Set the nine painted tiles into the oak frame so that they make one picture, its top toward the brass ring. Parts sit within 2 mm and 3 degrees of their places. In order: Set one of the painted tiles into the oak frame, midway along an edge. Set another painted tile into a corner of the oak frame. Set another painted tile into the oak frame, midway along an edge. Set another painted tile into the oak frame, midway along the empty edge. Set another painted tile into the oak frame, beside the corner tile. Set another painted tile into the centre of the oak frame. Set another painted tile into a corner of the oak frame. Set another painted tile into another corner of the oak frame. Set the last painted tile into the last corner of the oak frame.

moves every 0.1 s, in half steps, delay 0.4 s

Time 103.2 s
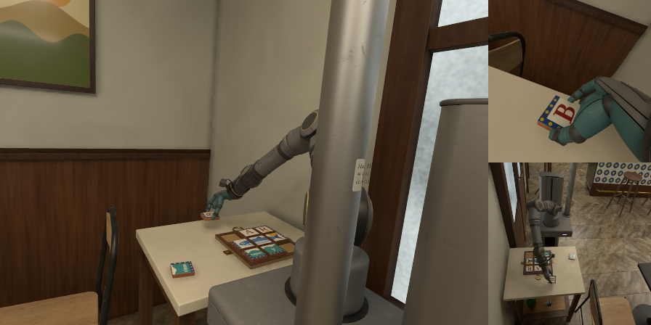C509 R478588487457589482462500592033t512508604i512571605m506537553e550505422

R523500473500546500500
R523498473500548500500
R523500473498548498500
R523498473500548498500
R523500473500546498500
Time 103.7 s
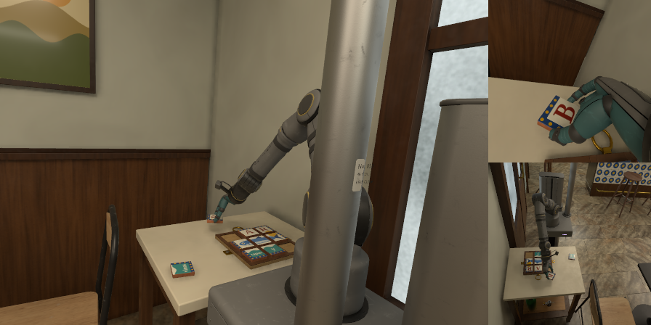C509 R483588481453588498496500600033t512508604i512571605m506537553e545494414

R523500473500546500500
R523500473498546500500
R523500473498546500500e484494486
R521500473500546498500
R521502473500546498500
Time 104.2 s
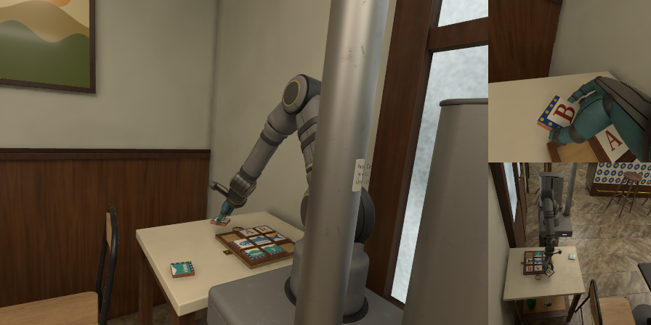C509 R488588476456589515532500595033t512508604i512571605m506537553e534488405

R521504473500546498500
R521510475500546500500
R520514478500542500500
R516518482500534500500
R513520486500526500500
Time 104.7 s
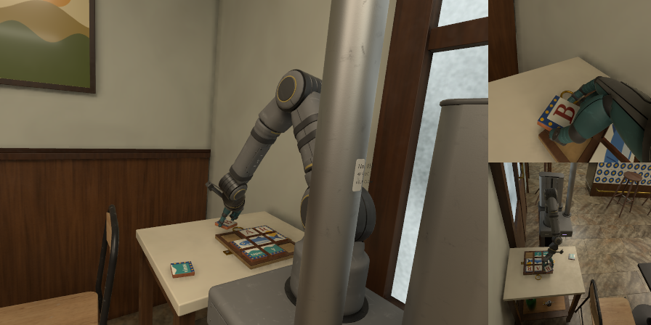C509 R493588471464589529563500578033t512508604i512571605m506537553e530486402

R509520491500518500500
R505518493500514500500
R504512498
R502506500
hold
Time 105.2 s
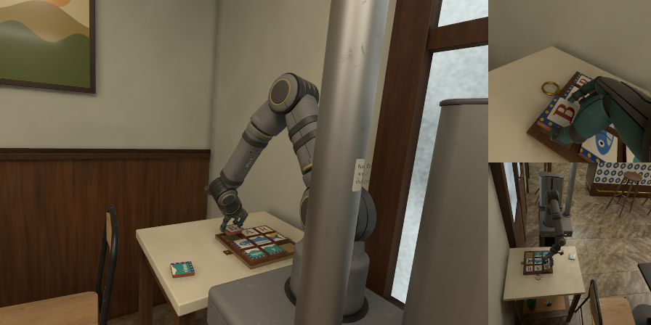C509 R497592466473589538582500558033t512508604i512571605m506537553e527488403

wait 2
R500504500
R500508500
R500510502500502500500
R500508502
R500510502
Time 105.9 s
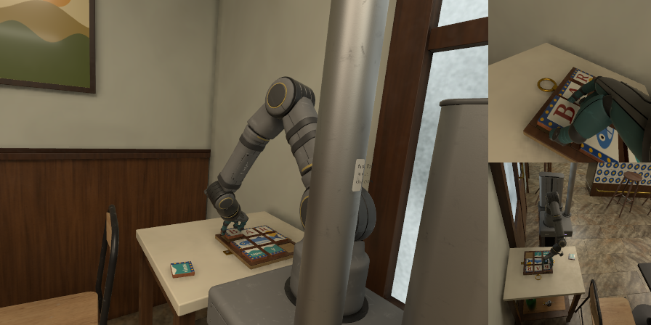C509 R498594466475589539584500554033t512508604i512571605m506537553e525490405

R502510500
R502508500
hold
hold
hold
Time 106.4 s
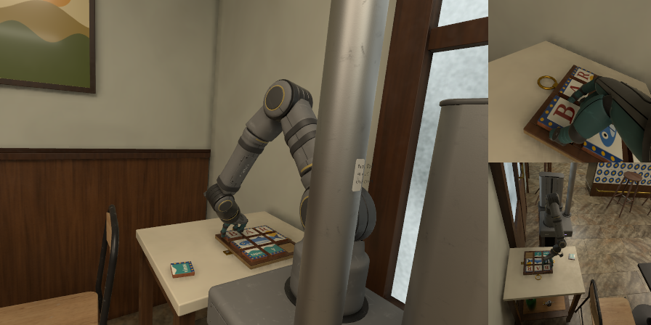C509 R498596466475589539585500553033t512508604i512571605m506537553e524491406

Rt500506500i500494500
Rt499500500i499500500
R500500500t500499500i500501500
R500498500t500498500i500502500
R500490500t500498500i500502500
R498482500t500497500i500502500
R495472493
R490468483498502498500m500499504
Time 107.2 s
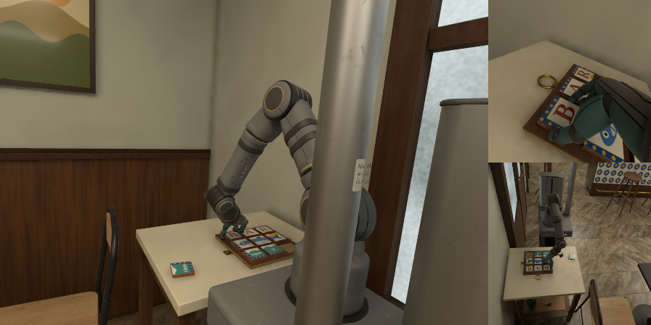C509 R498597466475589539585500553035t513507604i512572605m506537553e524492406

R482466466498504498500m500499506
R472470449498506498500m500500507
R460476430496506498500m500500505
R452484417496508498500m500500504
R447492407496510498500t500501500
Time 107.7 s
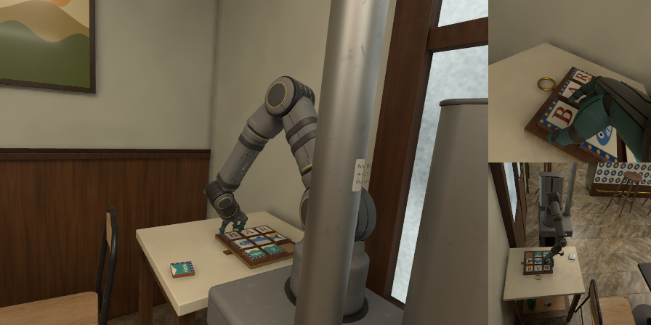C509 R497593465475589539585500553039t513504604i512574605m506537554e525489404

R445498404496512498500
R445500404496512496500
R445500406494510497500
R447502405494510497500
R447508407494510499500
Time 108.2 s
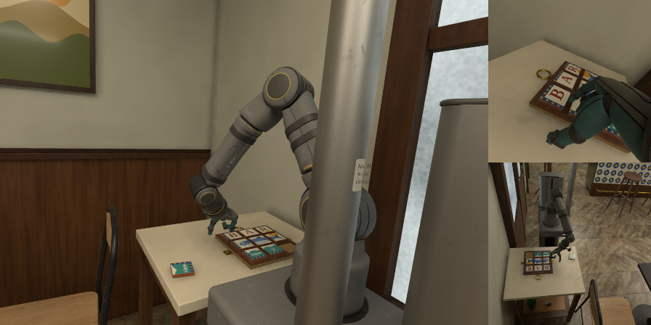C509 R489588449479590538588500548039t513503604i512574605m506536562e522486398

R452516413496510498500
R457520424496508498500
R465524440496506498500
R475524455498504500500
R482522470498504500500
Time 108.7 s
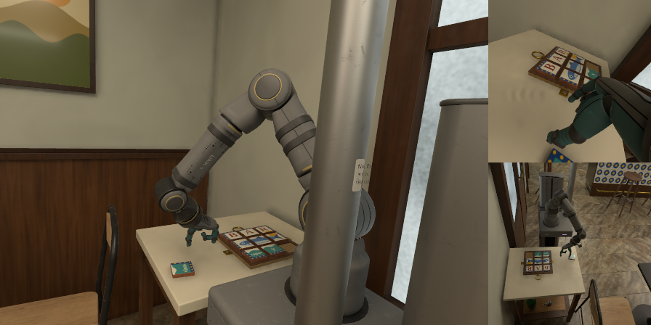C509 R477588428484592537591500541039t513504604i512574605m506536562e514489395

R490516481
hold
hold
hold
R500506504t500497500i501503500
